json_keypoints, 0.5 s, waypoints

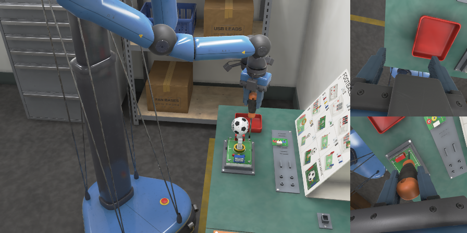R 476 250 214, 0 0 -100, 96 26 0, 33. L 342 409 114, 0 0 -100, 59 -81 0, 82. Base. Camera 1123 -775 1045, -57 56 -60, 72 70 -3
{"right": {"points": [476.9, 250.4, 333.8, 450.7, 243.1, 214.0, 502.1, 257.1, 213.7]}, "left": {"points": [342.1, 408.1, 234.1, 372.3, 367.2, 113.9, 311.8, 449.9, 114.2]}, "base": [0.0, 0.0, 0.000]}

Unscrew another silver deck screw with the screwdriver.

{"right": {"points": [476.8, 249.0, 321.7, 469.6, 240.8, 201.8, 482.8, 255.8, 201.6]}, "base": [0.0, 0.1, 0.000]}
